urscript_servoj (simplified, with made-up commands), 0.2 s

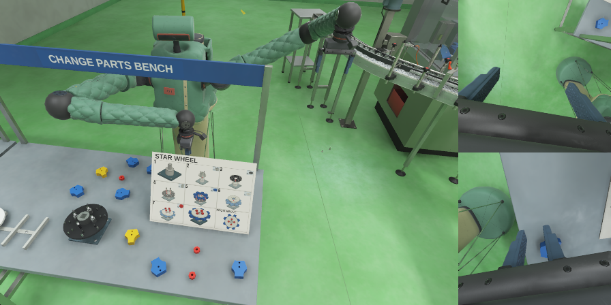R joints 101 17 -99 121 -84 80 12, 526 124 89, 0 -1 -100, 100 0 0, 29. L joints 35 119 -11 98 119 -112 2, 418 739 513, 0 0 -100, 0 -100 0, 110. Torso joints 583. Base. Camera 1503 354 970, -75 -2 -66, -5 100 3
right: servoj([1.7582, 0.3026, -1.7275, 2.1123, -1.4688, 1.3967, 0.2154])
right: rq_move(189)
left: servoj([0.6103, 2.0828, -0.1844, 1.7133, 2.0844, -1.9468, 0.0363])
left: rq_move(0)
set_torso([0.583])
set_base([0.000, 0.000, 0.0000])

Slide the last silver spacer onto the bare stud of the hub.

right: servoj([1.7450, 0.2033, -1.7187, 2.0287, -1.4730, 1.3904, 0.2258])
left: servoj([0.6113, 2.0831, -0.1842, 1.7144, 2.0853, -1.9465, 0.0374])
set_base([0.000, 0.000, 0.0003])
